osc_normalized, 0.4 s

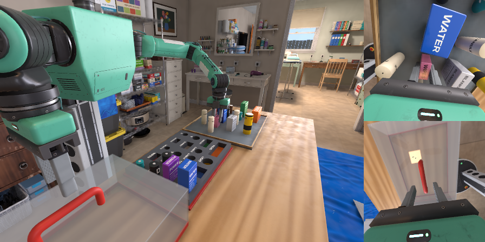R 364 -460 409, 0 1 -100, -97 25 0, 46. L 533 290 240, 0 0 -100, 98 -19 0, 24. Camera 627 -613 608, -29 88 -39, 95 31 -1

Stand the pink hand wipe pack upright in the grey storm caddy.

[0.000, 0.000, 0.000, 0.000, 0.000, 0.000, 0.16, 0.000, -0.003, 0.073, 0.000, -0.006, 0.000, 0.66]
